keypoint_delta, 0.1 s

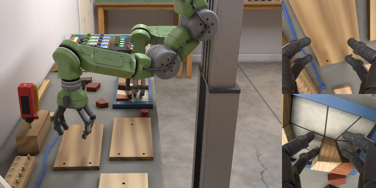R -29 649 1513, -11 99 -3, 31 0 -95, 49, tips 19 -33 147, 18 32 146, -18 31 146, -18 -31 146. L -213 589 1067, 0 100 0, 96 0 -28, 65, tips 19 40 146, 18 -41 147, -18 -41 147, -18 41 147. Base. Camera 679, 0 40 92, 100 0 0

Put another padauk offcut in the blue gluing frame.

R500498500t500500500i500500500m500501500r500500500 L500500500496500501505500499t500500500m500500500r500500500 B500500500
